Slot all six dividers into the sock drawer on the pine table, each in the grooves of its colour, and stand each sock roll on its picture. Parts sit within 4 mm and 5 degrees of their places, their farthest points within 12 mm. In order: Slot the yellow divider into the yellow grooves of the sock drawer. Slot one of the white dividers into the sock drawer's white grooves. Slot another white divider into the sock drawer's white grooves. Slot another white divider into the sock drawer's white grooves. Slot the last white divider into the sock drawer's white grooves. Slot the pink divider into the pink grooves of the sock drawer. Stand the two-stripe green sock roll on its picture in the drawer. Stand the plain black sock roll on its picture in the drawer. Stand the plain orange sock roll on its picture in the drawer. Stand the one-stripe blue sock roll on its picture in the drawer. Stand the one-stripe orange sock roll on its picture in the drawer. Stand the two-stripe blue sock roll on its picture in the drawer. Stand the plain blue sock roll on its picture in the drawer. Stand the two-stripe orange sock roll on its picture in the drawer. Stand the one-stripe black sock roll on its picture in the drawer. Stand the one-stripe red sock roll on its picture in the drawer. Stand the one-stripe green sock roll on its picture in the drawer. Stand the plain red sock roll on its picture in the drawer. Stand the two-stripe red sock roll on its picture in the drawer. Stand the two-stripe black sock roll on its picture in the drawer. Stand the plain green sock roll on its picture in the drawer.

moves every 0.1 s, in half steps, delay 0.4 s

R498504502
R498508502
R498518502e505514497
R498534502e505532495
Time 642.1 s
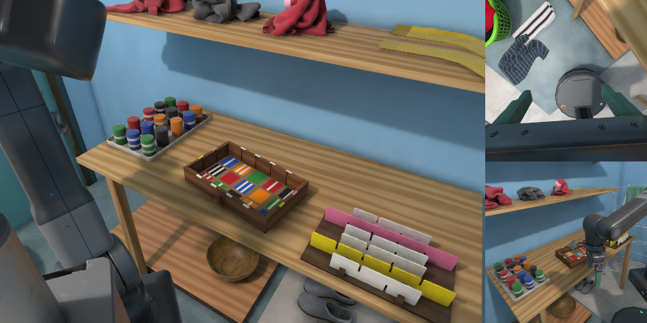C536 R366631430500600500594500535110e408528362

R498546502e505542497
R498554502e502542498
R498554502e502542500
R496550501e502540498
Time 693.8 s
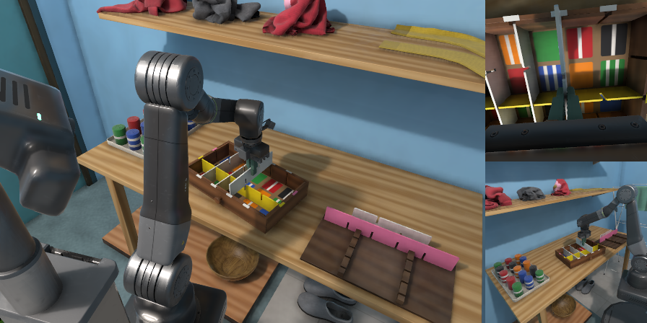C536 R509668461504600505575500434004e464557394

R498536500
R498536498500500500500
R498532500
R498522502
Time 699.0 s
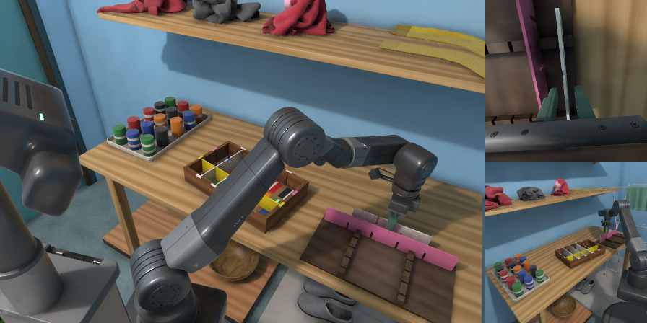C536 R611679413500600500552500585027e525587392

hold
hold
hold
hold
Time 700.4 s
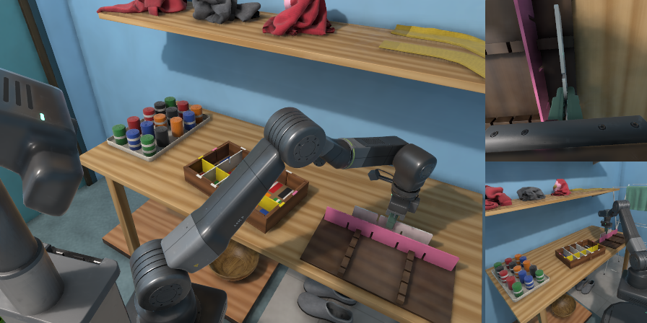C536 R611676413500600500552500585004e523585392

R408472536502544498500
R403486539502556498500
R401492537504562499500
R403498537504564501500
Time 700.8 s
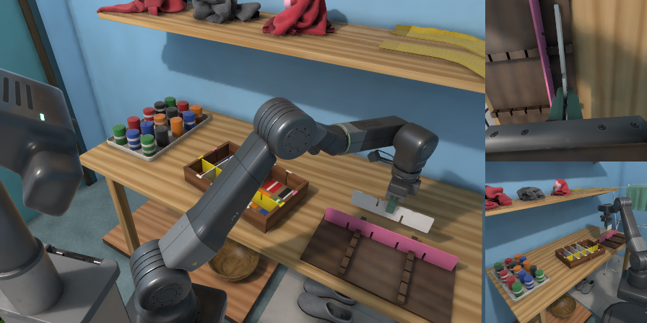C536 R603660416500600500558500582004e513576391

R403500539504566501500
R403502539504566501500
R403500537504564499500
R403500537506564501500
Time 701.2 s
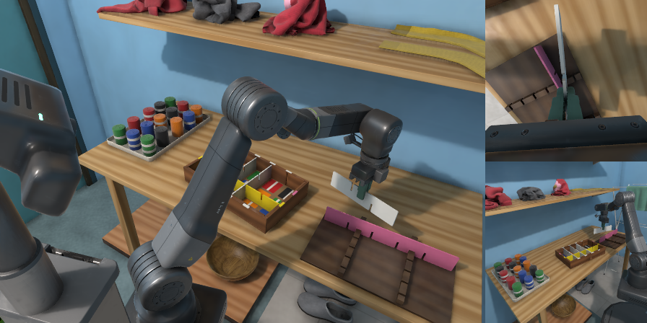C536 R582657424502600502586497550004e497566390

R403500539506564501500
R403500539506566501500
R403500539506566501500
R403502537505562503500
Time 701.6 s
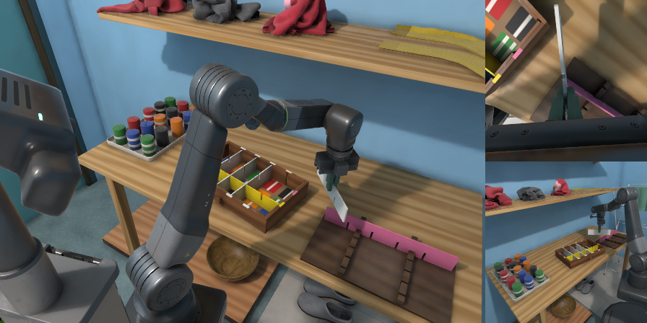C536 R562657433504600504600496504004e483560388

R405506538505556503500
R414508534504540501500
R428510527502524500500
R453512518502512502500
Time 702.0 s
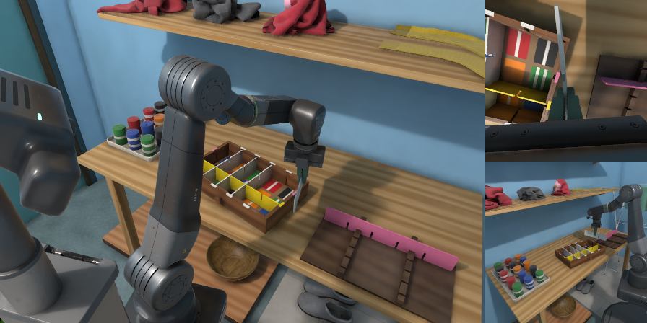C536 R541657442506600506590497456004e472556385

R473512510
R487508503
hold
hold
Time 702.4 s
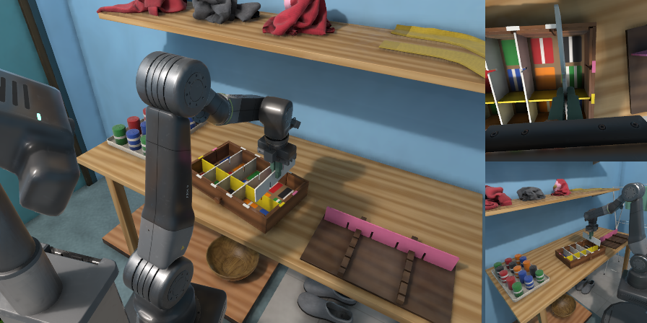C536 R524659448506600506576499434004e466555385

hold
R498508502500500498500
R498516502
R498520500
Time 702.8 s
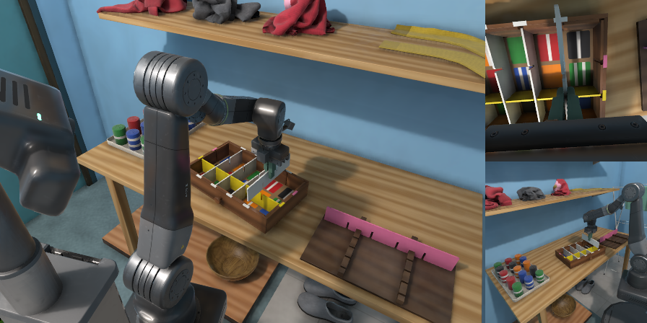C536 R522660449505600506575500434004e466555385

R498518498
R497516497
R493516494500500502500
R495516497498500502500
R496516499498500502500
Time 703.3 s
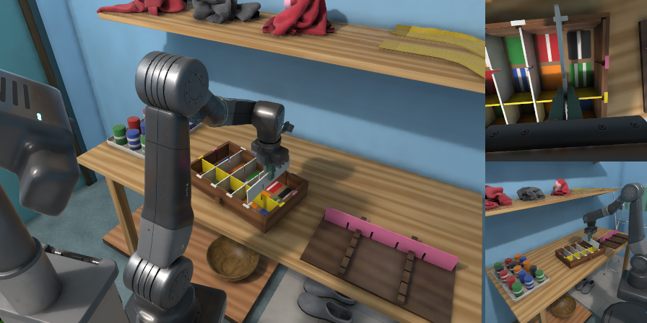C536 R522663449506600507575500434004e466555386

R496520499495500503500
R498522500495500505500
R498526500494500507500
R500530502492500506500
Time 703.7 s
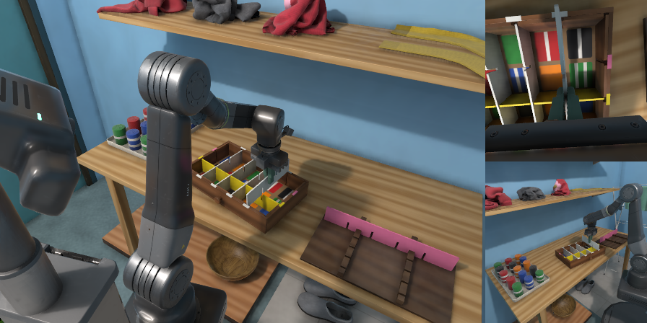C536 R522666449505600506575500434004e467556388

R500534502
R500536502498500502500
R498534498
R498532500
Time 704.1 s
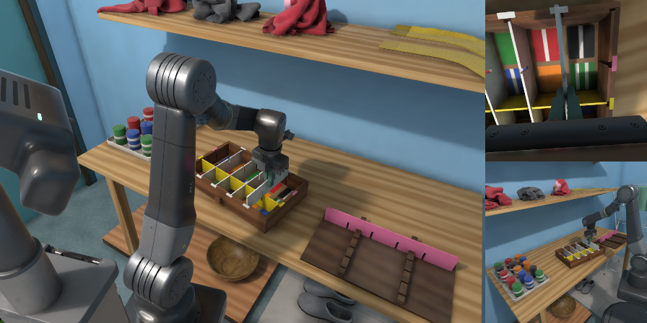C536 R522671449501600502575500434004e471558393

R498522500
R498514500500500500523
hold
hold
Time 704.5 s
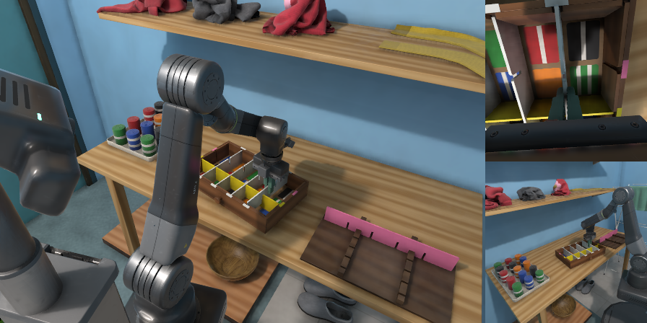C536 R522679449500600500575500434004e473561398

hold
R498502500
hold
hold
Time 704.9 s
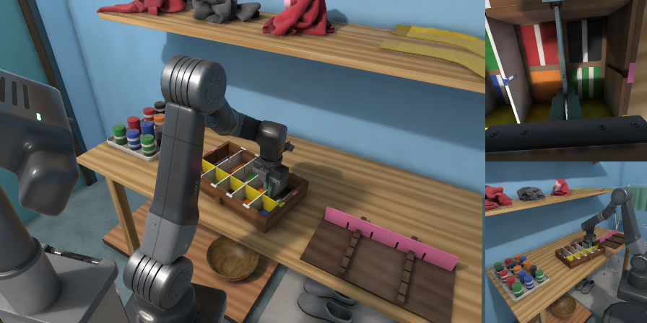C536 R522681450500600500575500434014e474561399

hold
hold
hold
hold
R496486499
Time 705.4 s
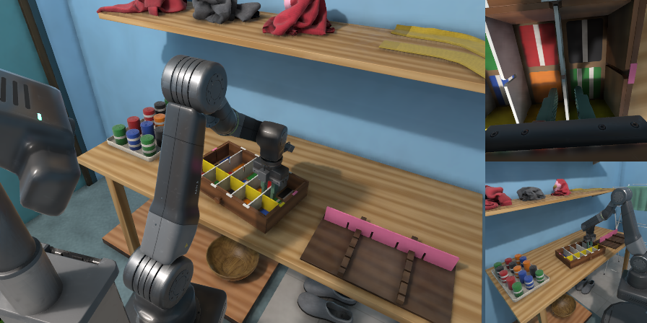C536 R522681450500600500575500434027e474561399

R498470500
R505450497
R517440489500502500500
R545444473500512498500
R571460459500522500500
R587476450500536500500
R594488450500548500500
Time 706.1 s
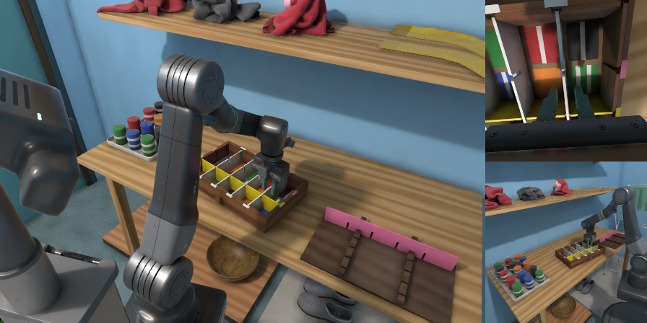C536 R523673449500600500575500434027e472559394

R594494450500554500500
R594498448498556500500
R594502448498556498500
R594502448500556498500
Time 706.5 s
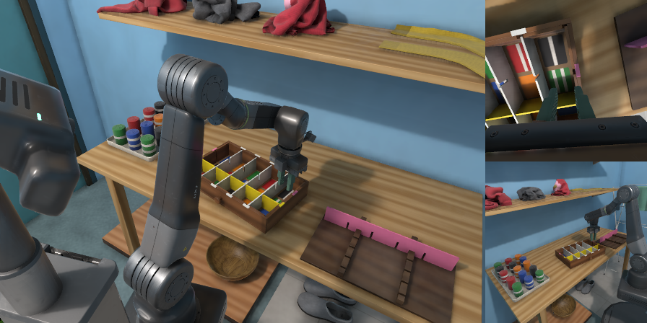C536 R537665441500600500563500422027e475558390

R594500448500556500500
R594500448498556500500
R594502448498556498500
R594502448500556498500
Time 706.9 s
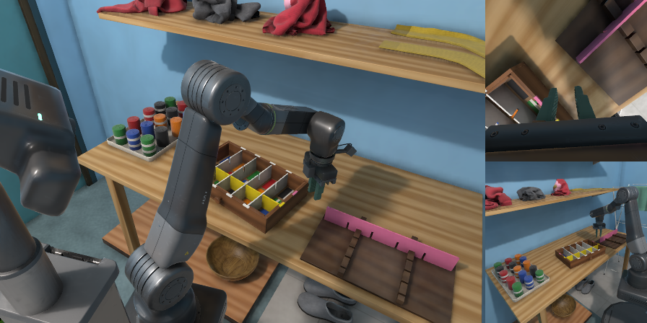C536 R561665429500600500521500402027e489562389

R594504450500552500500
R589506451500546500500
R578510456500534498500
R561512465498520498500
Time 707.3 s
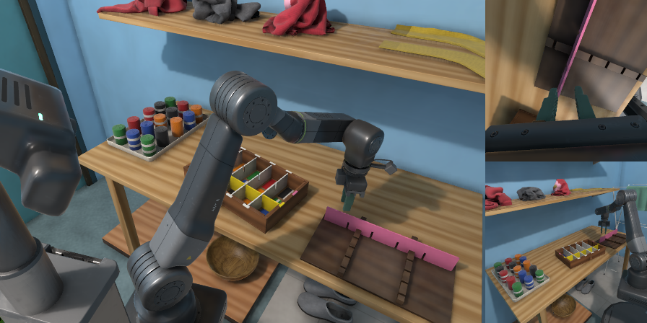C536 R582665417500600500479500402027e502568388

R538514476498510500500
R522514486
R507508495500500498500
hold
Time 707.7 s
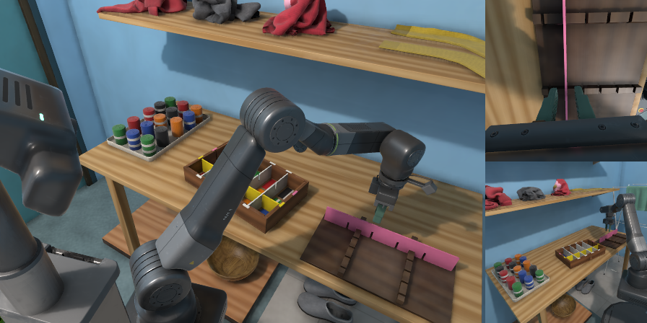C536 R601666407500600500450500413027e515576387

hold
hold
R496514499
R497528497
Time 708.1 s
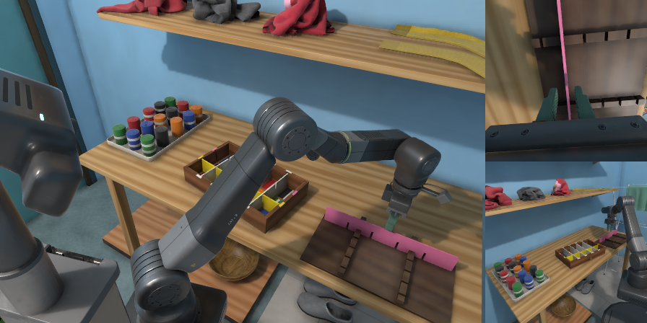C536 R605668405500600500448500415027e518578387

R497540497
R498544500
R498542500
R498532500
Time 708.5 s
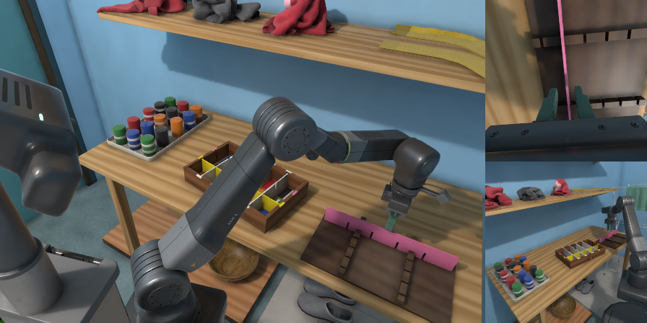C536 R605669405500600500448500415027e518578387

R496518499
hold
hold
R498500500500500500474
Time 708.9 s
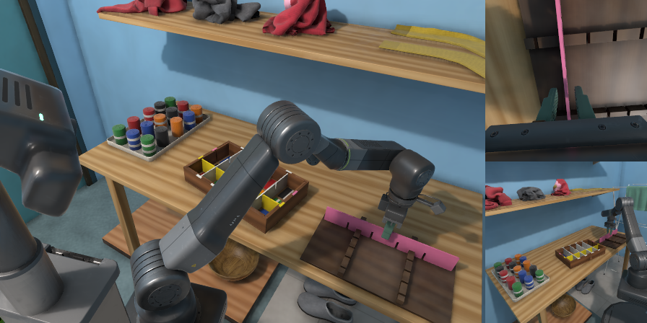C536 R605678405500600500448500415027e520581388

hold
hold
hold
hold
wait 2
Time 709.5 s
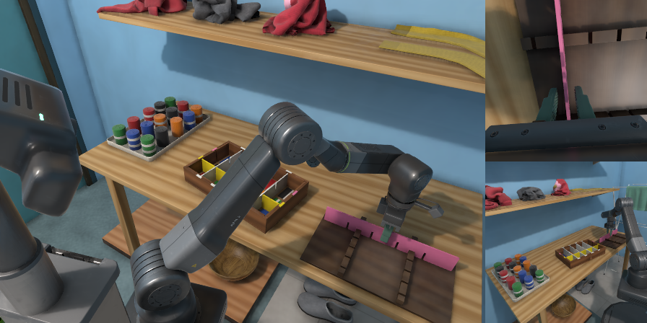C536 R605680405500600500448500415027e521582388

hold
R496486499
R496468499
R498444500
R496428501
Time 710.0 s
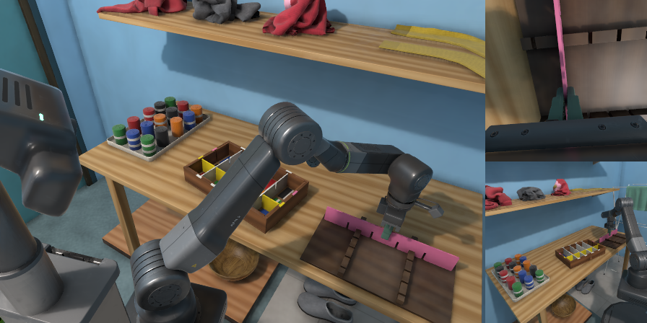C536 R605680405500600500448500415004e521582388

R479424512
R459434528
R437452543500502500500
R420470554
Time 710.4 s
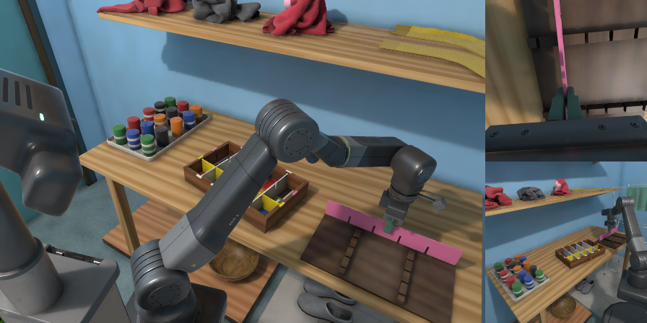C536 R605669405500600500448500415004e518578387

R412484560502504502500
R412492562502506502500
R412498562502506502500
R410500562502504500500
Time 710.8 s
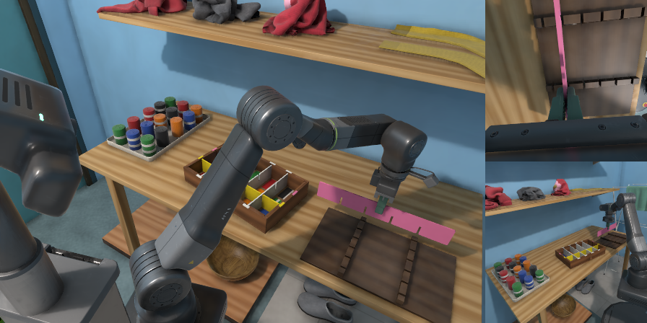C536 R595659412500600500447500415004e510572387

R410500562502506502500
R412500562502506502500
R412500560502506502500
R410500560
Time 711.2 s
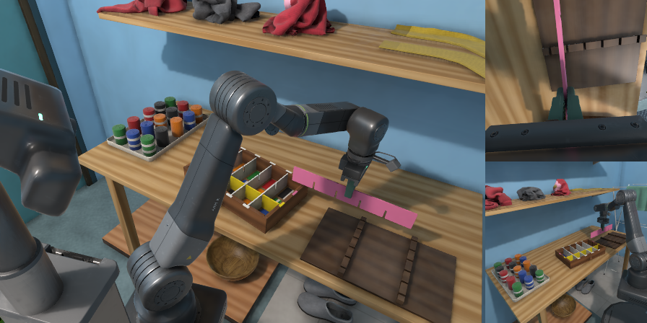C536 R576657425499600500444500417004e497566390

R410500562502504500500
R412500562502506502500
R412500560502506502500
R412502562502506502500
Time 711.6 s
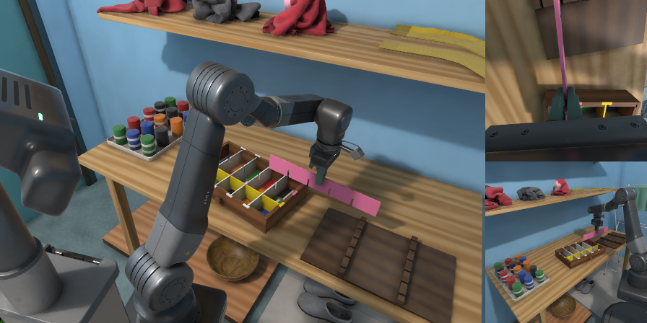C536 R555657441498600501440500420004e484561392

R410502562502506502500
R412502562502504502500
R412502560502504500500
R415504559502504500500
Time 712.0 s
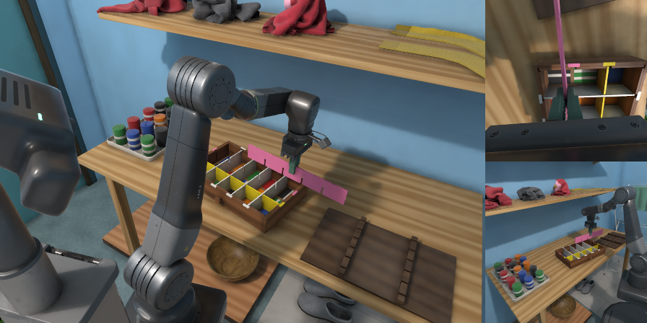C536 R536657454497600502437500423004e476560394

R427506549
R442510540
R461512526
R476512513
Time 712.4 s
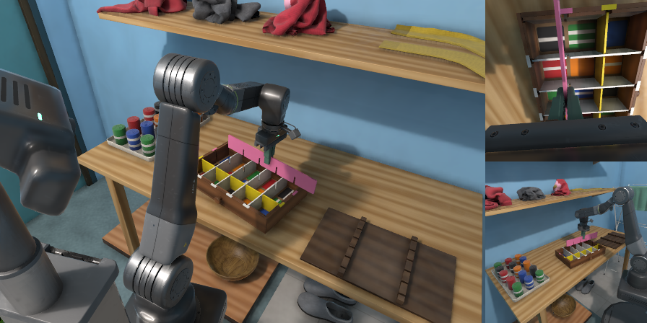C536 R517658468497600503434500425004e469560398

R488508506
hold
hold
hold
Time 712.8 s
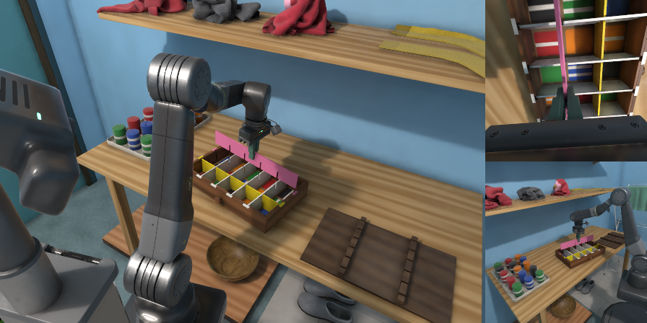C536 R508660474496600503434500425004e466561401

R498508498500502500500
R498516498
R498520500
R498518500
R501516496
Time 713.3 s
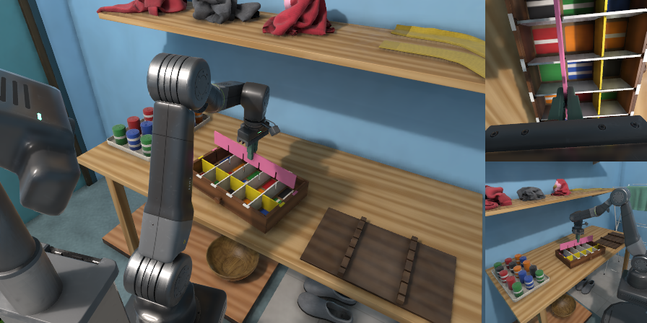C536 R508661474496600503434500425004e466561401

R503516495
R501516496500500498500
R498516498498500498500
R498518498498500498500
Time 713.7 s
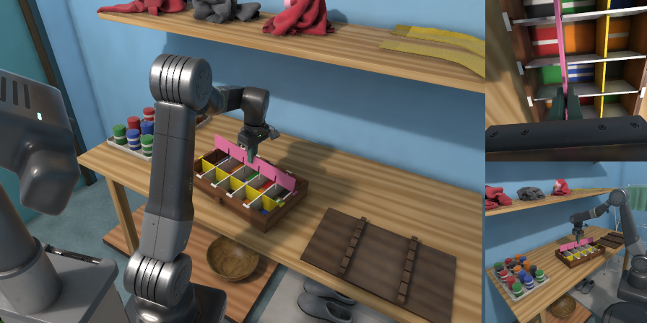C536 R508664474496600503433500425004e467561403

R498522498497500497500
R498526500497500497500
R496530501497500495500
R496534499
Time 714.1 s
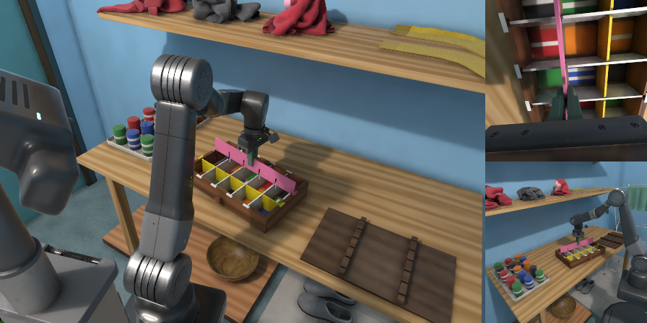C536 R508668474497600503434500425004e467562404

R496536499
R498534500
R498532500
R498524500
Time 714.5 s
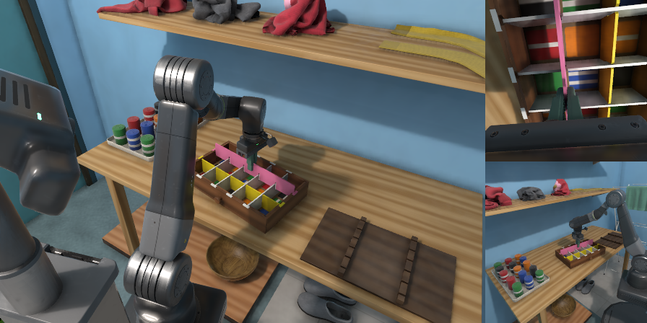C536 R508674474500600500434500425004e467564408

R498514500498500500523
hold
hold
hold
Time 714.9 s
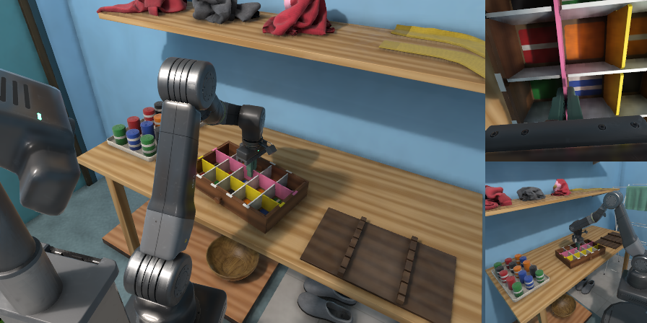C536 R508681474500600500434500425004e469566411

hold
hold
hold
hold
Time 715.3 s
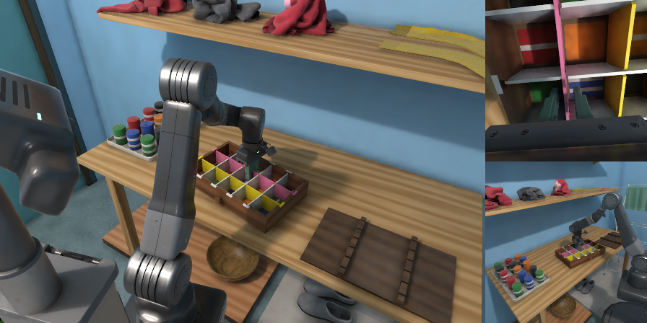C536 R508681474500600500434500425027e469566412

R498486500500500500540
R496468499500500500540
R492442498502496498540
R484426498500490498540
R471432500500468500540
R461452501500446500533
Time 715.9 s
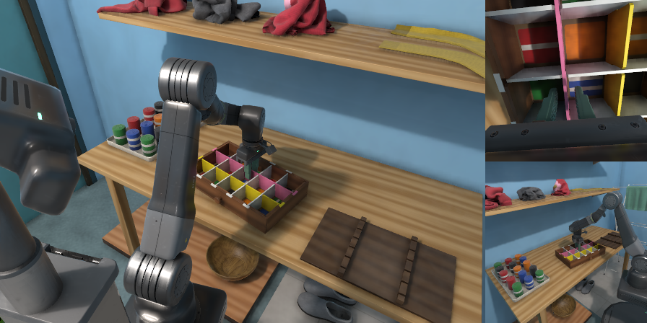C536 R508678474500600499434500425027e468565410

R457472500500438500500
R455482500498436500500
R457490498498436500500
R457494500500436500500
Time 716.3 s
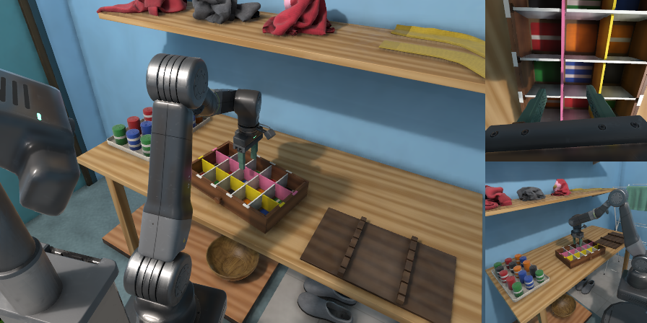C536 R504665474500600500447501415067e465562404

R457496500500436502500
R457498500500436502500
R455500500500434500500
R455502500500434500500
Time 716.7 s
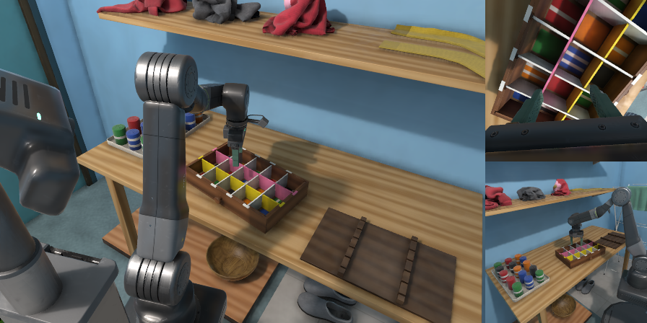C536 R495661474501600500493500400074e460560400

R455502500500436500500
R457500500500436500500
R457500500500436500500
R457502500500436500500
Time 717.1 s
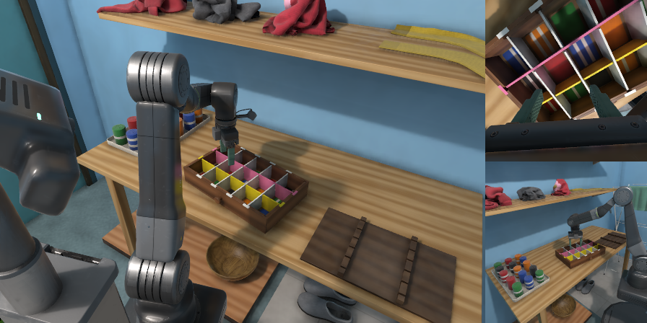C536 R484661475500600500547500412074e456558398

R455502500500436500500
R455502500500436500500
R455502500500436500500
R455500500500438500500
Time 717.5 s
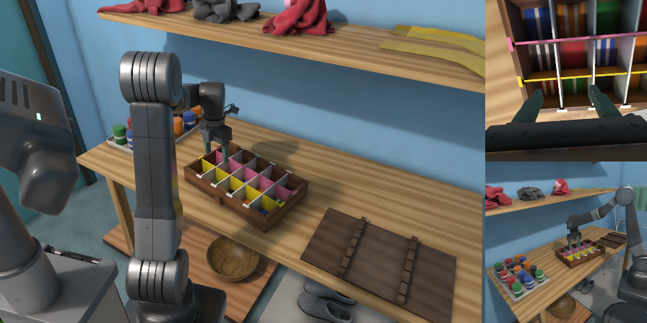C536 R477661475500600500579500439074e454558397

R452500501500446502500
R452502501498456502500
R459502501500474500500
R469502499500490500500
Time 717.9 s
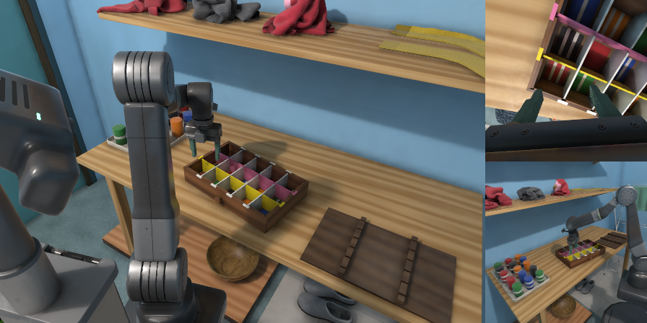C536 R466661475500600501599500489074e450557396

R484502498500498500500
hold
R498500500500500500500
hold
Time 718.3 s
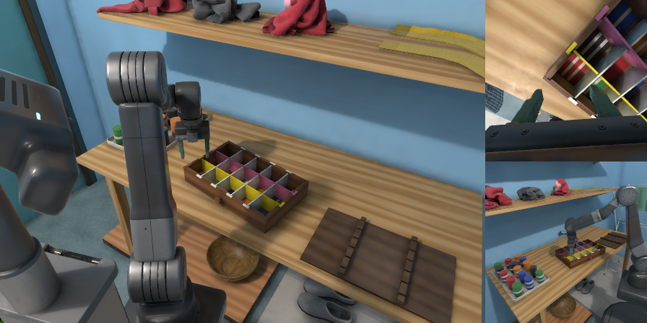C536 R458661475500600500599500511074e447557396

hold
B503506500
B508516500
B513527500
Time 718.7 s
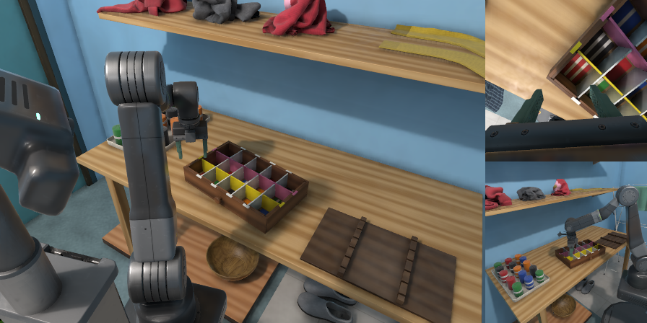C536 R457661475500600500599500511074e447557396

B518537501
B522545501
B525553502
B528557501
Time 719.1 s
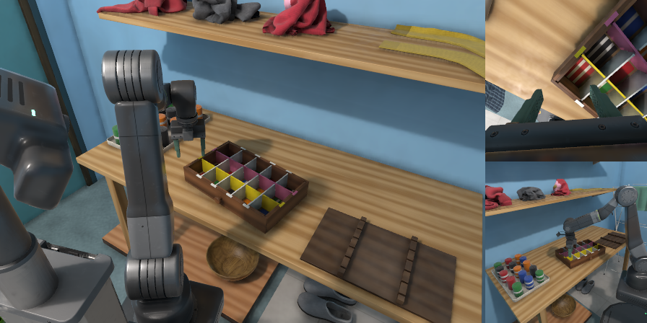C536 R452661480500600500599500511074e442557400

B529557501
B528556501
B527555500
B524549500
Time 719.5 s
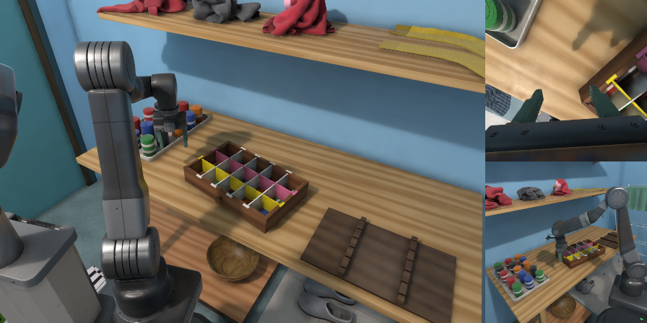C536 R433660495500600500599500511074e423557416

B520541500
R500502498 B516533500
B511523501
B506512501
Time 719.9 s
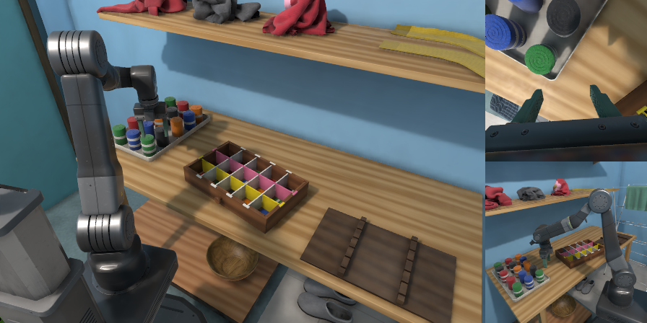C536 R412661513500600500599500511074e404557433

hold
hold
hold
hold
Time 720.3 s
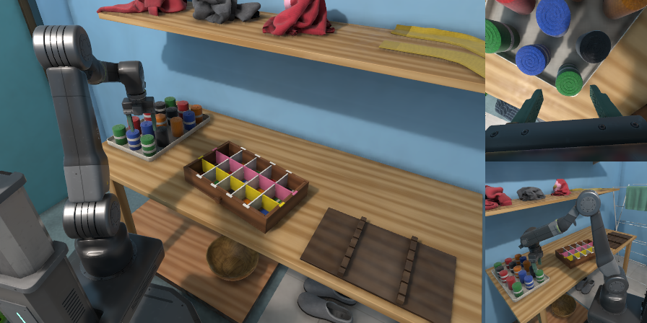C536 R402661520500600500599500512074e394557440

hold
R507514497
R511526496
R509540498
R504548499
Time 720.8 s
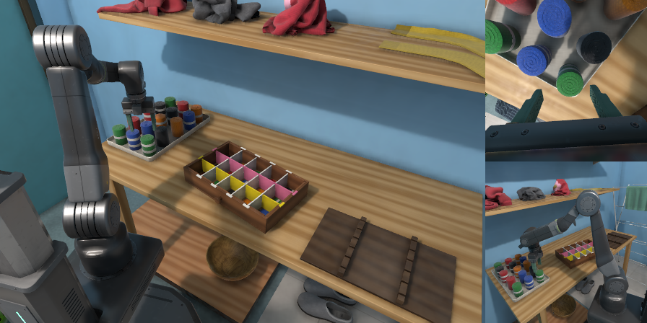C536 R403661520500600500599500512074e394557440

R502546498
R502532498
R500518498
hold
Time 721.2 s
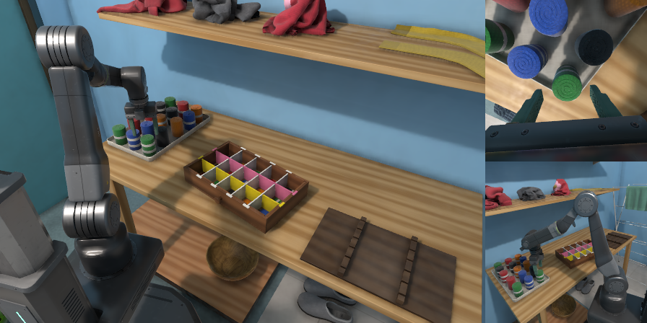C536 R405668520500600500599500512074e395559444

hold
R500500500500502500462
hold
R500502498500500500500
